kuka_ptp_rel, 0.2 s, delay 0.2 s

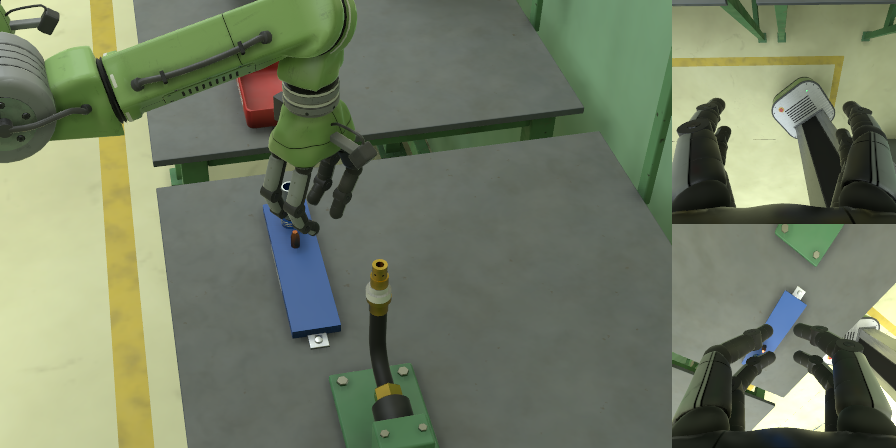R joints 31 12 57 33 134 129 -74, 519 -462 164, 0 0 -100, -100 6 0, 22, tips 18 -19 147, 18 19 146, -18 19 147, -18 -19 147. L joints -42 -22 82 51 127 140 -142, 381 -74 186, 1 -2 -100, -64 -77 1, 126, tips 18 74 147, 18 -74 147, -18 -74 147, -18 74 147. Torso joints 790. Base. Camera -165 -1101 979, 56 49 -67, 66 -75 0

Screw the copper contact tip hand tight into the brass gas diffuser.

R: PTP_REL {A1 -2.54, A2 -0.49, A3 -0.91, A4 -1.82, A5 3.22, A6 -5.45, A7 -18.63}
R: GRIP(22.2)
